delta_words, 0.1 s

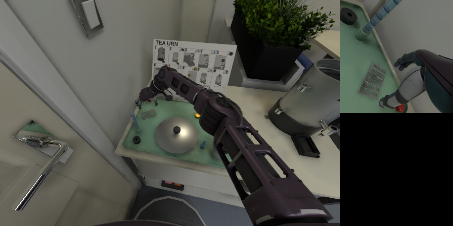R -108 462 441, -4 98 20, -98 -1 -19, 68, tips 13 -1 105, 20 80 105, 5 80 105, -8 34 55, -18 33 50. Base. Head 11 50. Camera 526, 0 76 65, 100 0 0

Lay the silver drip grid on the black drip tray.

R right 0 close 6t500506500i500494500m500494500r500500499l500500500
